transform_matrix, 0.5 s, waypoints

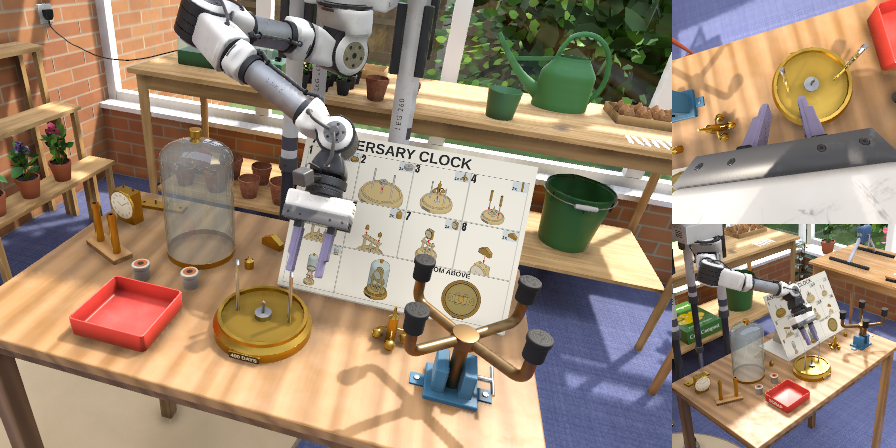R 791 97 107, 59 -2 -81, -3 -100 1, 38. Base. Camera 1423 264 567, -85 -17 -50, -24 97 9
matrix: 0.809 -0.025 0.588 0.791 -0.014 -1.000 -0.024 0.097 0.588 0.011 -0.809 0.107; gripper: 0.038
base: 0.000 0.000 0.000

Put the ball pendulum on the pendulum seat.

matrix: 0.764 0.351 0.541 0.778 0.293 -0.936 0.193 0.242 0.575 0.011 -0.818 0.093
